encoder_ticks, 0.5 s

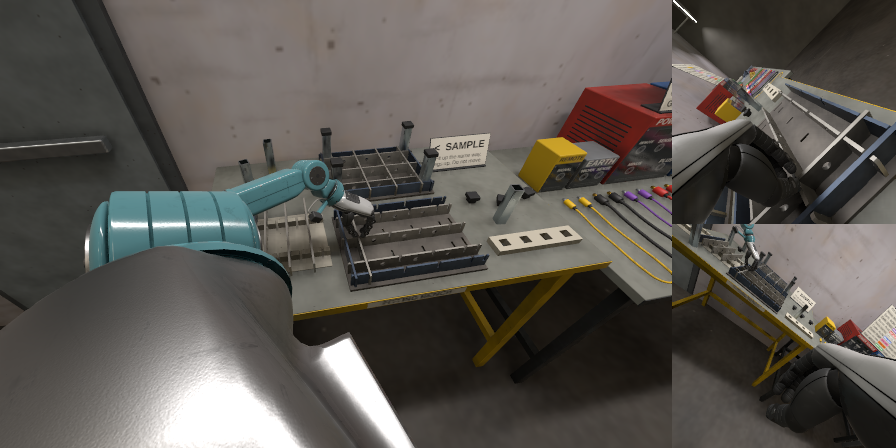R joints 106 72 -110 100 117 -51 -43, 462 -318 225, 0 1 -100, 50 87 1, 13, tips 15 33 124, 21 61 125, 5 60 125. L joints -16 53 21 92 81 -53 -40, 386 507 64, 8 -2 -100, -93 35 -8, 6, tips 15 -36 124, 21 -57 126, 4 -57 126. Torso joints 396. Base. Head 62 44. Camera 80 72 607, 34 63 -70, 88 -48 0
3257,2862,791,3184,3383,1470,1557,13,15,33,124,21,61,125,5,60,125,1862,2653,2286,3097,2964,1441,1592,6,15,-36,124,21,-57,126,4,-57,126,396,0,0,2048,2749,2549

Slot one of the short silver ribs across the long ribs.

3257,2862,791,3185,3382,1470,1557,13,15,33,125,20,61,125,5,60,125,1860,2655,2289,3100,2965,1439,1595,15,15,-31,124,21,-60,126,5,-60,125,396,0,0,2048,2748,2549
